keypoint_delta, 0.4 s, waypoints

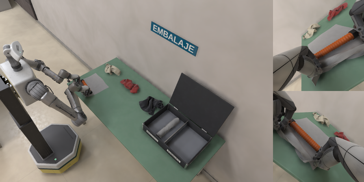R -485 1573 1356, 1 100 0, 69 -1 72, 0, tips 16 38 135, 27 51 135, 9 55 137, -11 52 132. L -604 1579 1505, 0 100 0, -75 0 -66, 0, tips 17 -43 135, 23 -56 136, 8 -55 137, -12 -51 131. Base. Camera 1603, 2 75 67, 100 -2 0

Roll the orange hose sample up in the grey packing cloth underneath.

R504488500500500500500500500t504533486i494485493m497488494r500500500 L502486502t504469486i499517492m498512494r500499500 B500500500
